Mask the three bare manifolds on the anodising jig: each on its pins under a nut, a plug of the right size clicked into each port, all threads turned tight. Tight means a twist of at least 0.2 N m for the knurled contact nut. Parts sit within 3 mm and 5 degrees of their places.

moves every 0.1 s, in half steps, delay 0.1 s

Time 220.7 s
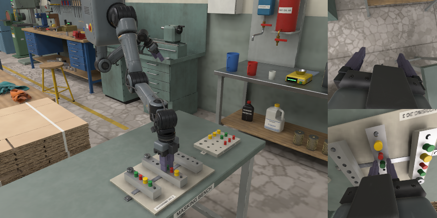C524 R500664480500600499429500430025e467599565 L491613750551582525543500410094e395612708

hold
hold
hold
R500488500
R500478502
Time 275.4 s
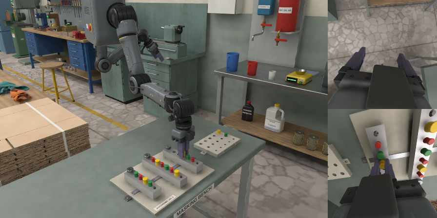C524 R518663503500600500429500430017e468605579 L491613750551582525543500410094e395612708

R496524506
R494532512
R490542518
R488542518
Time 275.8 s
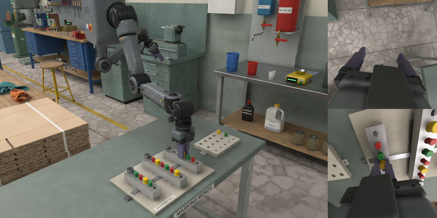C524 R518664503501600499429500430017e468606580 L491613750551582525543500410094e395611709

R488538518
R494518508
R500500500
R502494496
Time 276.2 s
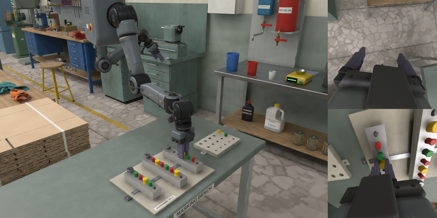C524 R518664503501600499429500430017e468606580 L491613750551582525543500410094e395612709

hold
hold
hold
R502496498500500500511
R500500500
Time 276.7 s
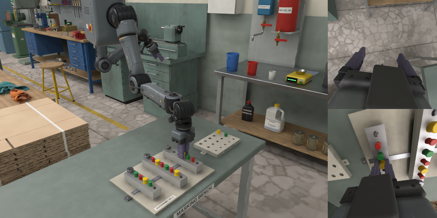C524 R518664503500600500429500430017e469605579 L491613751551582525543500410094e395612708

hold
hold
hold
hold
hold
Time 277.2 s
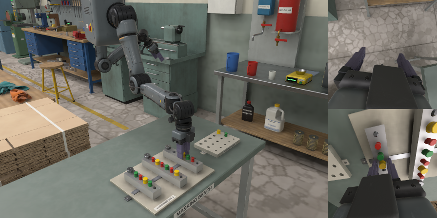C524 R518664503500600500429500430028e469605579 L491613750551582525543500410094e395612708

hold
R500488500
R500476500
R500476500
R504482504
